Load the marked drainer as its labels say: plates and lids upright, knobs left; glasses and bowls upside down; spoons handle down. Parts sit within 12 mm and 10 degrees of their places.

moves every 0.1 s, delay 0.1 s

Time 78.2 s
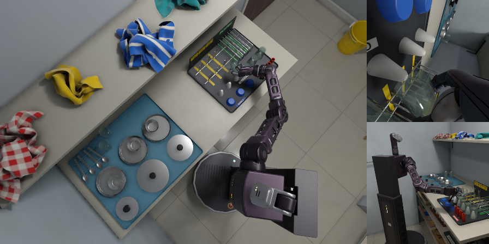C578 R582802397448542574418500442041t513512605i520566605m505566605r491536547l482535543e624772313

R513509479
R509513484
R505515489
R501515496
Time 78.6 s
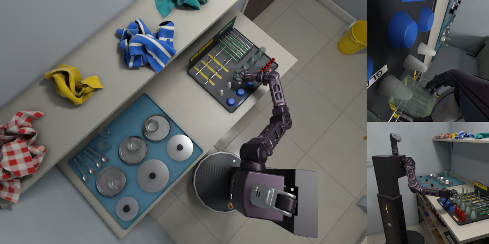C578 R587805389448542574418500442041t512512605i520566605m505566605r491536547l482535543e629775306

R498513501
R497507502t502513498
hold
R499501499
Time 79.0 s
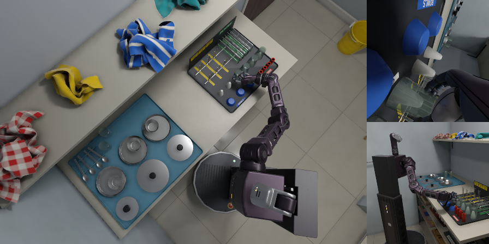C578 R587810389447542574418500442041t511512605i520566605m505566605r491536547l482535543e627777306

hold
hold
Rt502507499i500497500m500497500
Rt501500500i501500500m500499500
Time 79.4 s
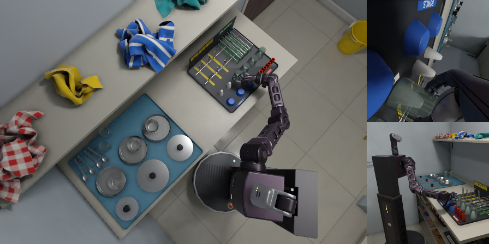C578 R587810389448542574418500442041t511512605i520566605m505566605r491536547l482535543e627777306

Rt500498500i500502500m500502500
Rt500496500i500504500m500504500
Rt500490500i500511500m500511500r500500501l500500501
Rt501490500i500508500r501497503l501498504
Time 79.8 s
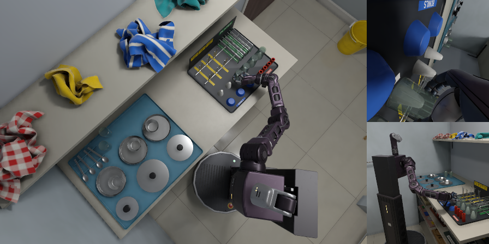C578 R587811389448542574418500442045t511510604i520568605m505567605r491536547l482535543e627777306

Rt501494500r500498505l500499503
Rt501499500m500502500r500499503l501498505
Rr500500502
Rr500500502l501499503
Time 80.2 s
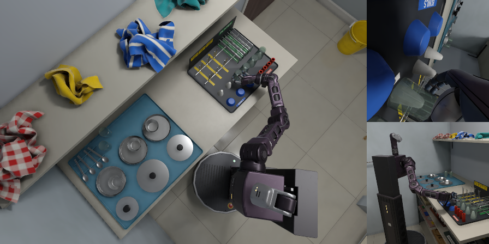C578 R587811389448542574418500442063t512501605i520576605m505577605r492533551l482534546e627777306

R501495496
R505486490r500500502l500500501
R509475484r500500502l500500501
R512464480e521490480
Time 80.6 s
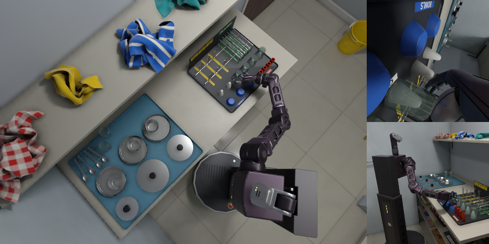C578 R588809388448542574418500442062t512502605i520576605m505577605r492534553l482532549e629776305

R507459479498502502500r500500502
R496461479495504505500
R484471481492506509500e506507481
R475485483490507512500e497518483
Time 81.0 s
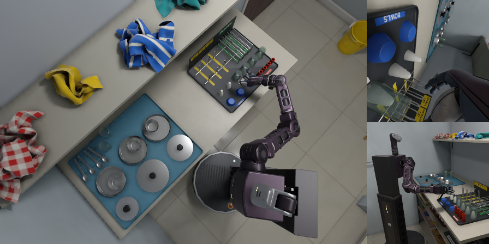C578 R592796381449543574417498444062t512502605i520576605m505577605r492533555l482532550e638772296

R470495485488509513500e494520485
R467499485487509513500
R467499485487508513500
R467499485487508513500
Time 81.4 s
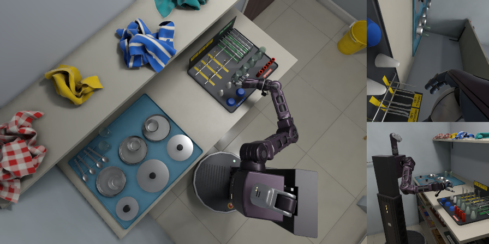C578 R580790374450547573413474457062t512502605i520576605m505577605r492533556l482532550e637778289

R467500486486508512500
R467500486486508512500
R467500487485508512500
R466499487485508512500
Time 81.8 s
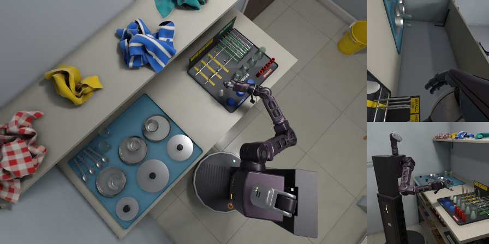C578 R568790368450552569416453474062t512502605i520576605m505577605r492533556l482532550e636781286

R465499488485507511500
R465500488485507511500
R464501489484507511500
R464500490484506511500
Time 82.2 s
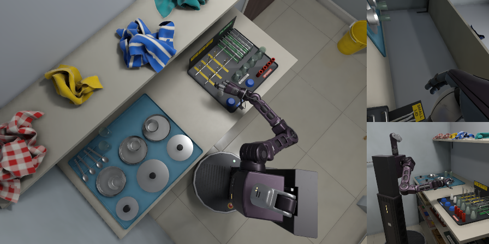C578 R554791363448558563423437495062t512502605i520576605m505577605r492533556l482532550e637779287

R463500491484506510500
R462501491484506510500
R461502491484506510500e485484537
R461501492483506510500e479500529
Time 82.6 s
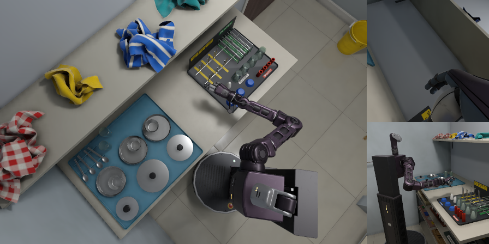C578 R542791360445563555432428514062t512502605i520576605m505577605r492533556l482532550e637767301

R460501492483505509500e475508525
R459502493483505509500
R457501493483505509500
R456501494482504509500
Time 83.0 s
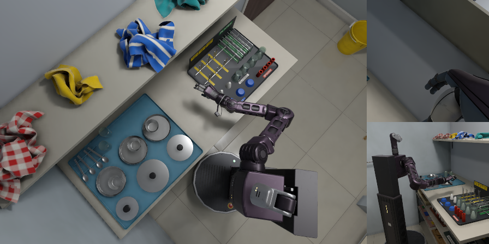C578 R524792356439567542445426539062t512502605i520576605m505577605r492533556l482532550e627769312

R455501494482504508500
R454501494482504508500e460507523
R454500494482503508500
R453500494481503508500
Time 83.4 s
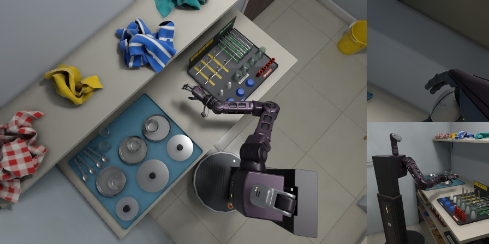C578 R508793354434569530456432558062t512502605i520576605m505577605r492533556l482532550e612773322

R452499494481502507500
R451498494481502507500e454505511
R450497495481502507500e453506507
R450497495482502507500e452508503
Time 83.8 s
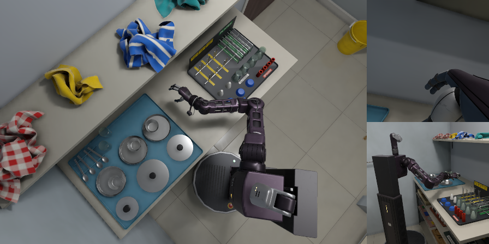C578 R486793351427567513466447578062t512502605i520576605m505577605r492533556l482532550e594776327

R449497494481501506500e451511498
R449496494480501506500e450510494
R448494493480501506500e449507492
R447493492480500506500
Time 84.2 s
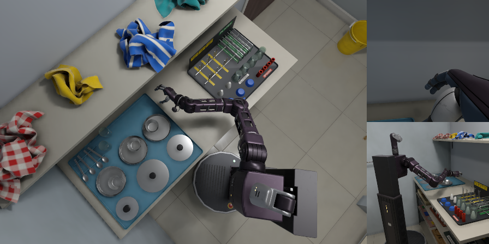C578 R466792349422562498472467590062t512502605i520576605m505577605r492533556l482532550e575780327

R449493492481500505500
R453492492483500504500
R461493493486500503500
R471494494489499502500
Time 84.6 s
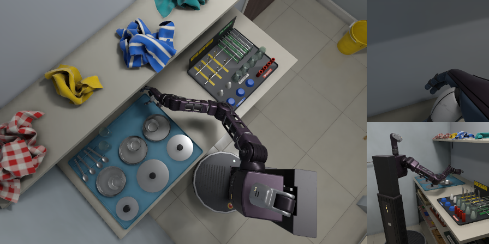C578 R448789346418555484474488596062t512502605i520576605m505577605r492533556l482532550e554780322

R483496496493499502500
R494497498497500501500
hold
R501499498
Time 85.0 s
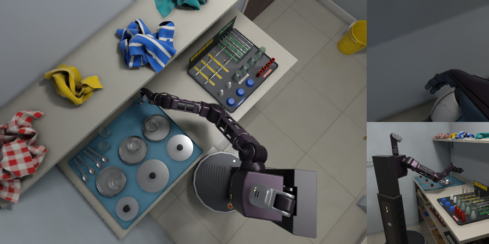C578 R437787344417550476473500596062t512502605i520576605m505577605r492533556l482532550e546779319

hold
hold
hold
R502499499
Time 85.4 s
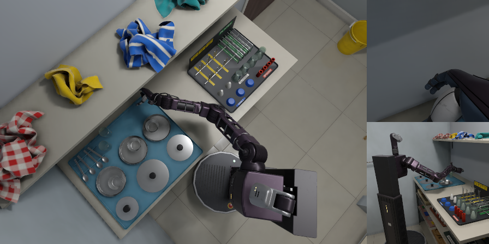C578 R437787344417550477473500596062t512502605i520576605m505577605r492533556l482532550e546779319

R503499499
hold
R501499499
hold
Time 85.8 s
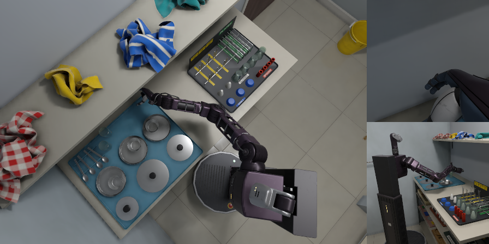C578 R438787344417550477473500596062t512502605i520576605m505577605r492533556l482532550e546779319

hold
hold
B505506507
B515517519
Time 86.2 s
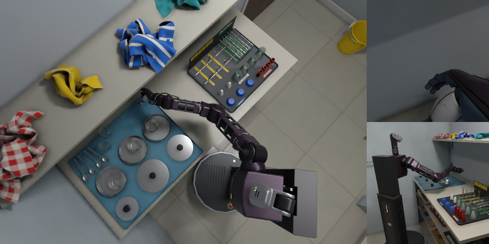C578 R438787344417550477473500596062t512502605i520576605m505577605r492533556l482532550e546779319

B525529531
B530535537
B529535536
B523527528
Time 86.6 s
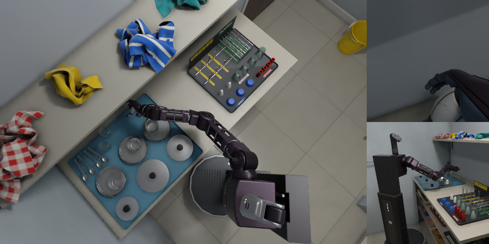C578 R422787326418550471467500594062t512502605i520576605m505577605r492533556l482532550e528779306

B512514515
hold
hold
hold
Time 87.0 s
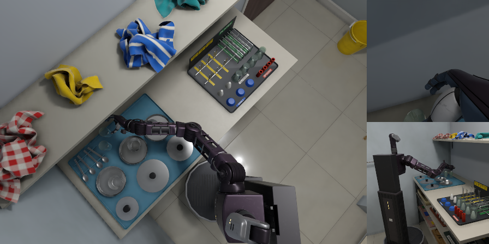C578 R404787304421551466460500592062t512502605i520576605m505577605r492533556l482532550e516779296

hold
hold
hold
hold
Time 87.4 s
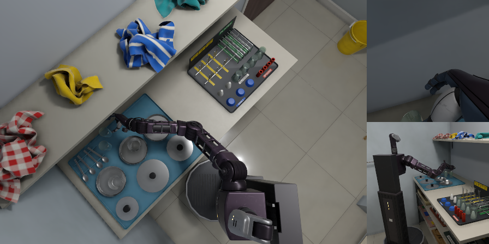C578 R405787306421550466460500592062t512502605i520576605m505577605r492533556l482532550e516779296

R501500500
R500507499
R500514499
R500521499
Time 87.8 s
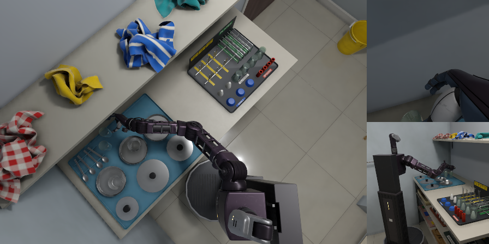C578 R405788306421550466460500592062t512502605i520576605m505577605r492533556l482532550e516779295

R499524500
R499522500
R500516500
R501507499
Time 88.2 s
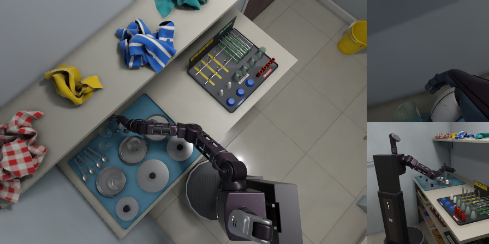C578 R404797306421550465460500592062t512502605i520576605m505577605r492533556l482532550e516782293

R501502499
hold
hold
hold
